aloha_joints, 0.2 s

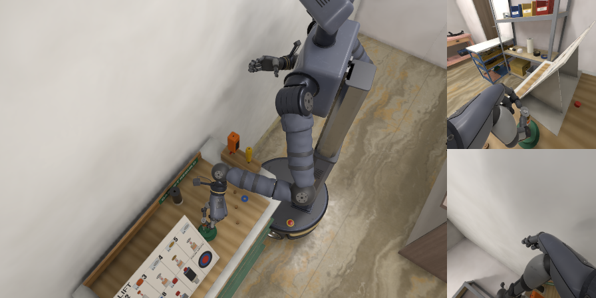R joints -42 12 -3 132 123 -48 -16, 265 -58 379, -5 96 28, 99 1 15, 96, tips 15 -12 123, 21 106 124, 4 106 125, -13 107 122, -28 104 102. L joints -32 34 24 115 -6 -95 136, 256 602 169, 35 34 -87, 69 -72 0, 9, tips 18 -29 107, 18 -61 107, 6 -44 66, -10 -42 59, -22 -41 53. Torso joints 927. Camera -21 972 1500, 22 -46 -86, -92 -40 -2
[-0.562, 0.585, 0.417, 2.000, -0.106, -1.664, 2.380, 0.09, 0.018, -0.029, 0.107, 0.018, -0.061, 0.107, 0.006, -0.044, 0.066, -0.010, -0.042, 0.059, -0.022, -0.041, 0.053, -0.737, 0.202, -0.047, 2.296, 2.146, -0.836, -0.286, 1.00, 0.015, -0.012, 0.123, 0.021, 0.106, 0.124, 0.004, 0.106, 0.125, -0.013, 0.107, 0.122, -0.028, 0.104, 0.102, 0.927]

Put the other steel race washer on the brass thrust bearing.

[-0.555, 0.577, 0.397, 1.968, -0.120, -1.637, 2.395, 0.06, 0.018, -0.031, 0.106, 0.019, -0.058, 0.106, 0.006, -0.044, 0.067, -0.010, -0.042, 0.059, -0.022, -0.041, 0.053, -0.735, 0.203, -0.048, 2.298, 2.144, -0.833, -0.283, 1.00, 0.015, -0.012, 0.123, 0.021, 0.106, 0.124, 0.004, 0.106, 0.125, -0.013, 0.107, 0.122, -0.028, 0.104, 0.102, 0.926]
